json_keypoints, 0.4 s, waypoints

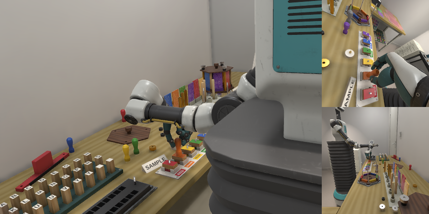R 463 -290 79, 0 0 -100, -48 -88 0, 18, tips 14 29 124, 24 60 125, 6 62 125, -10 43 56, -22 42 51. Base. Camera -100 547 546, 56 -76 -32, -82 -56 -10
{"arm": {"points": [462.5, -290.4, 198.5, 472.2, -273.8, 78.6, 454.0, -306.8, 78.5], "thumb": [14.4, 28.6, 124.4], "index": [24.0, 60.3, 124.9], "middle": [5.7, 62.2, 125.3], "ring": [-9.9, 42.9, 55.8], "little": [-21.8, 41.5, 51.1]}, "base": [0.0, 0.0, 0.000]}

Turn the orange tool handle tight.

{"arm": {"points": [462.2, -289.0, 198.9, 451.0, -264.4, 79.0, 471.8, -313.2, 78.8], "thumb": [15.3, 22.7, 124.3], "index": [24.0, 70.8, 124.9], "middle": [5.7, 71.0, 125.2], "ring": [-9.8, 41.3, 61.5], "little": [-20.8, 39.5, 57.1]}}
